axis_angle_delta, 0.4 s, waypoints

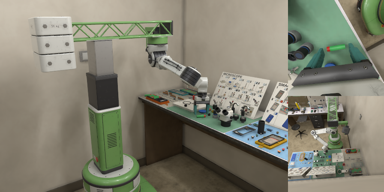R 581 -186 40, -1 0 -100, -90 44 1, 79. Base. Camera -643 -1449 671, 49 83 -28, 86 -51 -3

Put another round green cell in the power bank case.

position: 0.0 0.1 -1.5; rotation: -0.71 -0.28 -0.65 0.1
base: 0.0 0.0 0.0
